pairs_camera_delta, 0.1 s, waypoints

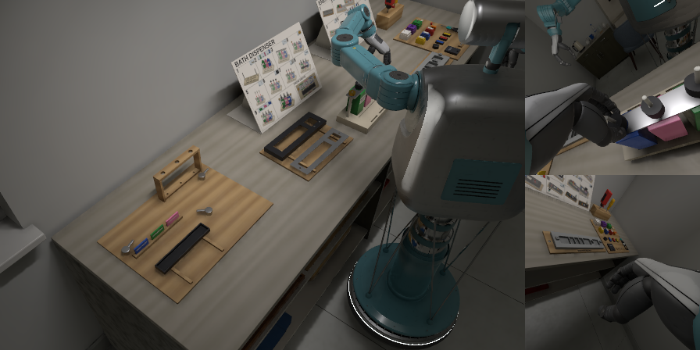R 928 -407 1682, 0 70 72, 13 -71 69, 35, tips 15 22 124, 24 72 125, 7 72 125. L 462 -440 1796, 0 70 71, -93 -27 26, 24, tips 16 -27 124, 24 -66 126, 6 -66 125. Base. Camera 1139, 1 -70 -72

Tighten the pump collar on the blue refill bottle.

R: position x=+0 y=+0 z=+0 rotation rx=-0.1 ry=+0.6 rz=+0.7 grip=+1 thumb thumb_x=+0 thumb_y=+0 thumb_z=+0 index index_x=+0 index_y=+0 index_z=+0 middle middle_x=+0 middle_y=+0 middle_z=+0 | L: position x=+1 y=+0 z=+0 rotation rx=+0.0 ry=+6.0 rz=+6.6 grip=-15 thumb thumb_x=+1 thumb_y=-25 thumb_z=-9 index index_x=-2 index_y=+14 index_z=-5 middle middle_x=+0 middle_y=+13 middle_z=-5 | base forward=+0 left=+0 turn_left=+0.0
